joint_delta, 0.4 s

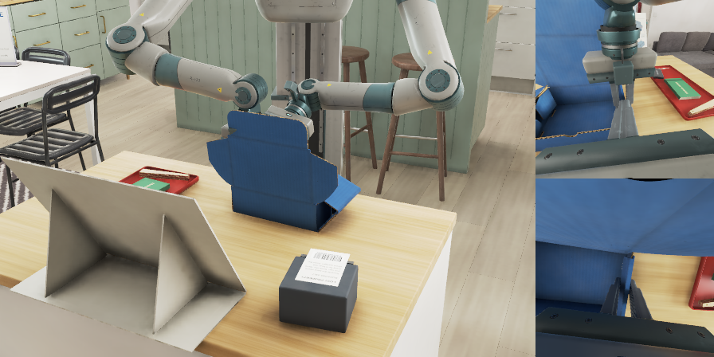R joints 56 26 -91 101 58 -84 98, 496 -94 27, -2 -5 -100, -35 -94 5, 20. L joints 40 21 -107 118 -30 -76 97, 455 -74 92, 77 -44 -46, -42 -89 15, 0. Torso joints 884. Base. Camera 1872 182 674, -90 -15 -40, -15 99 -2

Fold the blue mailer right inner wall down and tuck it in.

R504494499494507491499500 L498500498486517511503500 T499 B500500500
